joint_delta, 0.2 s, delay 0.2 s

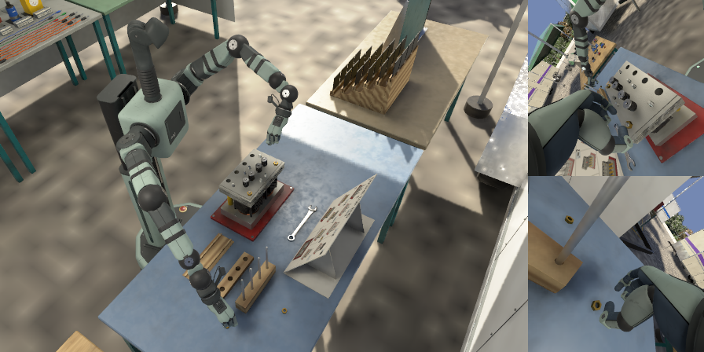R joints 108 47 3 58 3 -10 -23, 562 -589 51, 0 1 -100, 88 -47 0, 13, tips 14 21 90, 14 58 92, 5 37 62, -8 34 55. L joints 132 18 35 79 0 -62 -89, 522 69 281, 0 0 -100, 21 98 0, 15, tips 14 -20 91, 14 -58 91, 5 -37 63, -8 -34 55. Torso joints 722. Base. Camera 885 -1115 1428, -22 64 -74, 95 31 -1

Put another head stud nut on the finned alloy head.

R461497515478487505509499t500500500i500500500m500500499r500500500 L500500500501500500500499t499500499i500500501m500500500r500500499 B500500500
